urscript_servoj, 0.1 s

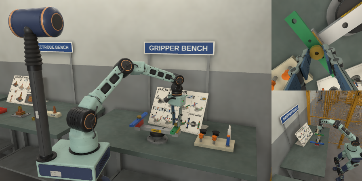R joints 23 53 -37 67 32 68 -25, 501 -419 994, 3 -1 -100, 57 82 2, 30. Torso joints 403. Base. Camera -952 -464 1581, 95 20 -25, 20 -98 -3
servoj([0.4022, 0.9260, -0.6375, 1.1703, 0.5635, 1.1837, -0.4362])
rq_move(199)
set_torso([0.403])
set_base([0.000, 0.000, 0.0000])

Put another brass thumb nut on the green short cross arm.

servoj([0.3667, 0.9576, -0.7269, 1.1667, 0.6438, 1.2119, 0.0006])
rq_move(220)
set_base([0.000, 0.000, -0.0001])
